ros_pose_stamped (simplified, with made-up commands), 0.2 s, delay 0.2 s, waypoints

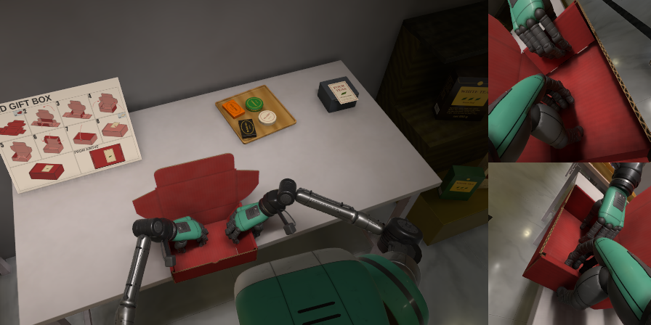R 463 -153 38, 3 8 -100, 38 92 8, 38, tips 15 21 124, 21 73 125, 4 77 125, -12 74 122, -28 74 109. L 542 -11 18, 6 -1 -100, 14 99 -1, 40, tips 15 -19 124, 21 -74 125, 4 -73 125, -12 -74 122, -27 -76 109. Base. Camera -18 216 1174, 50 -37 -78, -59 -81 1
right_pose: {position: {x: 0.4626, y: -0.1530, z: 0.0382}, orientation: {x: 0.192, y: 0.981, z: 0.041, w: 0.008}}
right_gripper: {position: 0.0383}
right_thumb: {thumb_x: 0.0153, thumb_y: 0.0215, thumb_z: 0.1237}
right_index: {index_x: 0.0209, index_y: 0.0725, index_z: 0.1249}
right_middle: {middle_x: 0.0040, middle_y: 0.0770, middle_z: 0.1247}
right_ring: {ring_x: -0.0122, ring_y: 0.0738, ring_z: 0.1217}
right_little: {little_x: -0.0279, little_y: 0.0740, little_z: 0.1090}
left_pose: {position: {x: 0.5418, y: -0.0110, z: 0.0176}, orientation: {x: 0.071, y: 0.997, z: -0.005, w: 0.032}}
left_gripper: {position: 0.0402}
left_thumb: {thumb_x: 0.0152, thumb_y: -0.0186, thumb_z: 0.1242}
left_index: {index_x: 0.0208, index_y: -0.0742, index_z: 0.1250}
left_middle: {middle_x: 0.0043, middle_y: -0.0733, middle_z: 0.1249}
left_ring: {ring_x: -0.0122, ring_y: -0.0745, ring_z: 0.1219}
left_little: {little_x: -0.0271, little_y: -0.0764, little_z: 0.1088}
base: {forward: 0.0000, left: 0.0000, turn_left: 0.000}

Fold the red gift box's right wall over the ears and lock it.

right_pose: {position: {x: 0.4644, y: -0.1581, z: 0.0291}, orientation: {x: 0.179, y: 0.984, z: -0.015, w: -0.007}}
right_gripper: {position: 0.0242}
right_thumb: {thumb_x: 0.0155, thumb_y: 0.0312, thumb_z: 0.1224}
right_index: {index_x: 0.0209, index_y: 0.0662, index_z: 0.1243}
right_middle: {middle_x: 0.0041, middle_y: 0.0722, middle_z: 0.1246}
right_ring: {ring_x: -0.0122, ring_y: 0.0718, ring_z: 0.1217}
right_little: {little_x: -0.0278, little_y: 0.0708, little_z: 0.1090}
left_pose: {position: {x: 0.5408, y: -0.0091, z: -0.0007}, orientation: {x: 0.075, y: 0.997, z: -0.006, w: 0.027}}
left_gripper: {position: 0.0243}
left_thumb: {thumb_x: 0.0149, thumb_y: -0.0243, thumb_z: 0.1241}
left_index: {index_x: 0.0205, index_y: -0.0713, index_z: 0.1251}
left_middle: {middle_x: 0.0043, middle_y: -0.0725, middle_z: 0.1241}
left_little: {little_x: -0.0271, little_y: -0.0765, little_z: 0.1088}
base: {forward: -0.0001, left: -0.0002, turn_left: 0.000}
